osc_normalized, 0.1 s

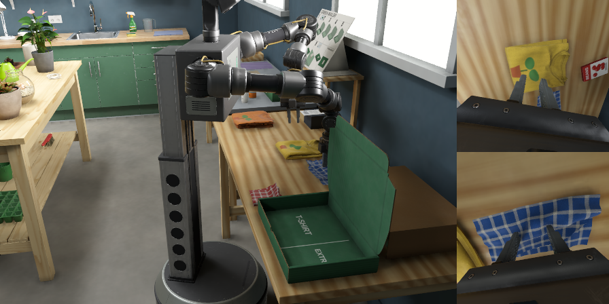R 530 24 846, 0 0 -100, 41 -91 0, 55. L 369 243 971, 8 3 -100, 100 0 8, 28. Base. Camera 459 -1657 1658, -19 89 -41, 98 20 -2

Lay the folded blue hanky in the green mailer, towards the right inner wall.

[-0.001, -0.001, -0.022, 0.000, 0.000, 0.000, 0.00, 0.000, 0.000, 0.000, 0.000, 0.000, 0.000, 0.49, 0.000, 0.000, 0.000]
